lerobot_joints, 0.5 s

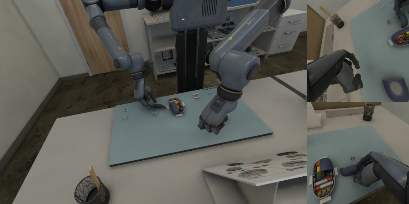R joints 43 94 -79 116 -120 28 -85, 420 -265 787, -6 53 -84, 79 -49 -37, 3, tips 17 36 124, 25 67 125, 6 43 75, -13 40 66. L joints 89 21 -102 63 106 -48 -6, 633 -29 836, -17 30 -94, -47 82 34, 6, tips 17 -30 107, 25 -62 109, 6 -44 75, -13 -40 66. Torso joints 644. Base. Camera 992 -180 1259, -77 -11 -63, -3 99 -14
{"right_j1.pos": 42.8, "right_j2.pos": 94.0, "right_j3.pos": -79.5, "right_j4.pos": 116.1, "right_j5.pos": -119.7, "right_j6.pos": 28.2, "right_j7.pos": -85.5, "right_grip.pos": 3, "right_thumb_x.pos": 16.7, "right_thumb_y.pos": 35.8, "right_thumb_z.pos": 123.7, "right_index_x.pos": 25.3, "right_index_y.pos": 66.6, "right_index_z.pos": 124.6, "right_middle_x.pos": 5.6, "right_middle_y.pos": 43.4, "right_middle_z.pos": 74.7, "right_ring_x.pos": -13.1, "right_ring_y.pos": 40.3, "right_ring_z.pos": 66.5, "left_j1.pos": 89.4, "left_j2.pos": 21.2, "left_j3.pos": -101.8, "left_j4.pos": 63.0, "left_j5.pos": 106.4, "left_j6.pos": -47.7, "left_j7.pos": -5.7, "left_grip.pos": 6, "left_thumb_x.pos": 17.1, "left_thumb_y.pos": -30.4, "left_thumb_z.pos": 107.4, "left_index_x.pos": 25.3, "left_index_y.pos": -62.1, "left_index_z.pos": 109.0, "left_middle_x.pos": 5.6, "left_middle_y.pos": -43.9, "left_middle_z.pos": 74.5, "left_ring_x.pos": -13.1, "left_ring_y.pos": -40.3, "left_ring_z.pos": 66.2, "t1.pos": 644.2, "forward.pos": 0.0, "left.pos": 0.0, "turn_left.pos": 0.0}

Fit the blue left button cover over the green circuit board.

{"right_j1.pos": 42.8, "right_j2.pos": 94.0, "right_j3.pos": -79.5, "right_j4.pos": 116.1, "right_j5.pos": -119.7, "right_j6.pos": 28.3, "right_j7.pos": -85.4, "right_grip.pos": 0, "right_thumb_x.pos": 19.7, "right_thumb_y.pos": 49.8, "right_thumb_z.pos": 119.7, "right_index_x.pos": 25.3, "right_index_y.pos": 61.6, "right_index_z.pos": 124.6, "right_middle_x.pos": 5.6, "right_middle_y.pos": 44.0, "right_middle_z.pos": 74.1, "right_ring_x.pos": -13.3, "right_ring_y.pos": 40.2, "right_ring_z.pos": 66.0, "left_j1.pos": 89.4, "left_j2.pos": 21.2, "left_j3.pos": -101.8, "left_j4.pos": 63.0, "left_j5.pos": 106.4, "left_j6.pos": -47.7, "left_j7.pos": -5.6, "left_grip.pos": 6, "left_thumb_x.pos": 17.4, "left_thumb_y.pos": -29.9, "left_thumb_z.pos": 107.3, "left_index_x.pos": 24.9, "left_index_y.pos": -62.2, "left_index_z.pos": 109.0, "left_middle_x.pos": 5.6, "left_middle_y.pos": -43.7, "left_middle_z.pos": 74.4, "left_ring_x.pos": -13.2, "left_ring_y.pos": -40.3, "left_ring_z.pos": 66.3, "t1.pos": 644.2, "forward.pos": 0.0, "left.pos": 0.0, "turn_left.pos": 0.0}
